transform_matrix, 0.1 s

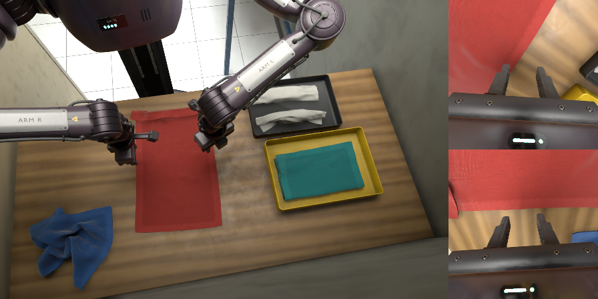R 340 -113 104, 0 0 -100, 98 -18 0, 42. L 387 134 107, 0 0 -100, -30 95 0, 42. Base. Camera 701 29 1012, -30 14 -94, 32 95 3
right matrix: 0.177 0.984 -0.004 0.340 0.984 -0.177 -0.004 -0.113 -0.005 -0.004 -1.000 0.104; gripper: 0.042
left matrix: -0.953 -0.304 -0.004 0.387 -0.304 0.953 0.003 0.134 0.003 0.004 -1.000 0.107; gripper: 0.042
base: 0.000 0.000 0.000

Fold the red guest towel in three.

right matrix: 0.178 0.984 -0.003 0.351 0.984 -0.178 -0.004 -0.114 -0.004 -0.002 -1.000 0.103
left matrix: -0.893 -0.449 -0.006 0.397 -0.449 0.893 0.002 0.129 0.004 0.005 -1.000 0.105
